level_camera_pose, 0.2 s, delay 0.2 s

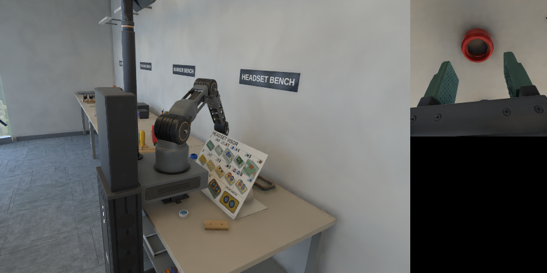R 116 545 1404, 1 100 0, -46 0 -89, 64. Base. Camera 610, 1 29 96, 100 -5 0
R529636601501600500454500411064 B500500500

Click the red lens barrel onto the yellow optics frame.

R529638601501600500454500411064
